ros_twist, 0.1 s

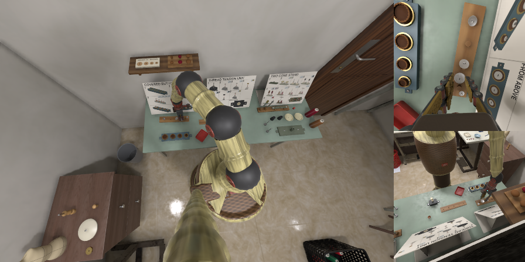R 598 236 58, 0 0 -100, 100 10 0, 30. Base. Camera 35 186 1128, 35 -6 -93, -17 -99 0

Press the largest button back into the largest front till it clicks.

twist: {linear: {x: 0.003, y: 0.004, z: -0.058}, angular: {x: 0.00, y: 0.01, z: -0.17}}
gripper: {position: 0.014}
cmd_vel: {linear: {x: 0.000, y: 0.000}, angular: {z: 0.00}}
